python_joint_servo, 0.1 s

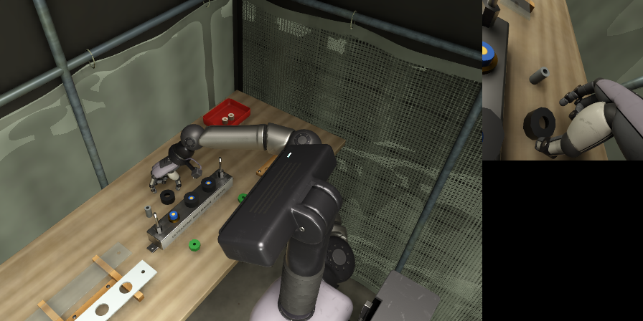R joints 122 47 54 83 -52 -47 -26, 582 -154 48, 0 0 -100, 68 73 0, 36, tips 12 6 104, 13 72 106, 5 37 62, -8 34 55. Torso joints 648. Base. Camera -101 347 977, 44 -55 -71, -79 -62 -1
arm.servo_j([2.130, 0.814, 0.938, 1.455, -0.901, -0.823, -0.455])
arm.gripper.move(0.036)
arm.move_thumb(0.012, 0.006, 0.104)
arm.move_index(0.013, 0.072, 0.106)
arm.move_middle(0.005, 0.037, 0.062)
arm.move_ring(-0.008, 0.034, 0.055)
torso.move(0.648)
base.move(0.000, 0.000, 0.000)

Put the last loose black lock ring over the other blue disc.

arm.servo_j([2.123, 0.814, 0.941, 1.452, -0.898, -0.824, -0.465])
arm.gripper.move(0.035)
arm.move_ring(-0.008, 0.033, 0.055)
